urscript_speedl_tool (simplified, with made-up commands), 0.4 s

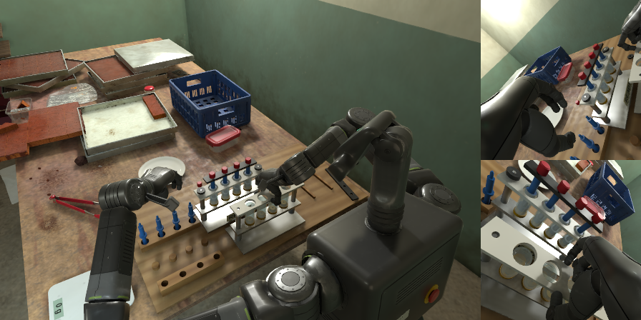R 94 725 717, 1 100 2, -52 -1 85, 28, tips 16 18 107, 16 77 108, 6 45 63, -10 43 56, -22 41 51. L -188 614 616, 9 94 33, -27 34 -90, 39, tips 15 -20 124, 24 -74 125, 7 -74 125, -10 -40 66, -21 -39 60. Base. Camera 886, 0 62 78, 100 -1 0

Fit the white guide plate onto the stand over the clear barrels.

right: speedl(in_tool([-0.001, -0.001, 0.012, 0.00, 0.00, 0.00]), a=5)
right: rq_move(221)
right: set_thumb([0.000, 0.000, 0.000])
right: set_index([0.000, 0.000, 0.000])
right: set_middle([0.000, 0.000, 0.000])
right: set_ring([0.000, 0.000, 0.000])
right: set_little([0.000, 0.000, 0.000])
left: speedl(in_tool([0.000, 0.000, 0.000, 0.00, 0.00, 0.00]), a=5)
left: rq_move(150)
left: set_thumb([0.000, 0.000, 0.000])
left: set_index([0.000, 0.000, 0.000])
left: set_middle([0.000, 0.000, 0.000])
left: set_ring([0.000, 0.000, 0.000])
left: set_little([0.000, 0.000, 0.000])
set_base([0.000, 0.000, 0.000])
